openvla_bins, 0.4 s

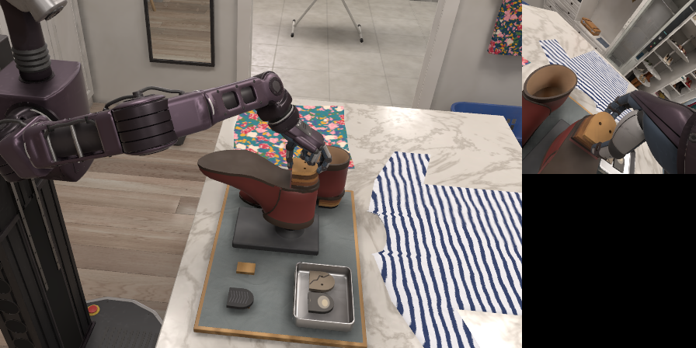R 95 -19 1070, -4 79 61, 99 10 -7, 48, tips 13 8 105, 21 69 105, 5 69 105, -8 36 47, -18 35 43. Base. Camera 1752, 4 -79 -61

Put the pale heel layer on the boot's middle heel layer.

129 127 130 128 128 128 105 128 128 128 128 128 128 128 128 128 128 128 128 128 128 128 128 128 128
